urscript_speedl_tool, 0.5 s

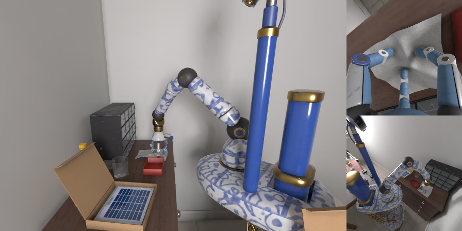R -90 494 1034, 0 100 0, -85 0 -52, 49, tips 0 -33 147, 28 17 146, -28 16 147. Camera 512, 0 23 97, 100 0 0

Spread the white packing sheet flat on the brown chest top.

speedl(in_tool([0.000, 0.000, -0.103, 0.00, 0.00, 0.00]), a=5)
rq_move(166)
set_thumb([0.000, 0.000, 0.000])
set_index([0.000, 0.000, 0.000])
set_middle([0.000, 0.000, 0.000])
